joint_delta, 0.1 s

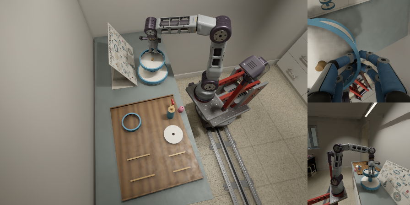R joints 36 4 97 -19 80 91, 633 -328 179, -19 -26 -95, -53 -79 32, 0, tips 18 -6 145, 18 6 145, -18 6 146, -18 -6 145. Torso joints 207. Base. Camera 1014 509 1001, -20 -46 -87, -91 42 -1

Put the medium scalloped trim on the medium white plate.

R501501506500492502500t500511495i500484492m500481490r500516492 B500500500
